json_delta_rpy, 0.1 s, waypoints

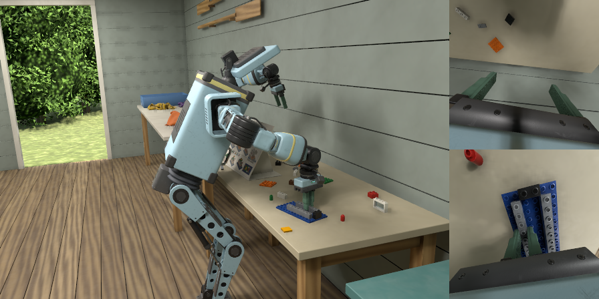R 324 -503 27, 1 0 -100, -92 -39 -1, 14. L 473 294 327, 31 0 -95, 0 100 0, 110. Base. Camera -223 -1884 615, 15 96 -23, 98 -17 -4

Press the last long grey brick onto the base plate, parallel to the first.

{"right": {"position": {"x": 0.0, "y": 0.0, "z": -6.0}, "rotation": {"roll": 0.4, "pitch": 0.1, "yaw": -0.5}, "grip": 0.00}, "left": {"position": {"x": 2.0, "y": -1.3, "z": 0.1}, "rotation": {"roll": 0.1, "pitch": 0.5, "yaw": 0.0}}, "base": {"forward": 0.0, "left": 0.1, "turn_left": 0.0}}
